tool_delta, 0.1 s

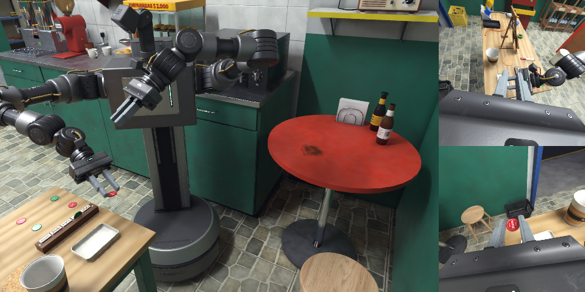R -327 534 665, 68 44 -58, -62 -7 -78, 28. L -277 332 709, -64 53 -55, -66 0 76, 17. Base. Camera 1492, -1 51 86, 100 2 0

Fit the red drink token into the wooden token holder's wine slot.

R500500500500500500498 L500500500 B495500448
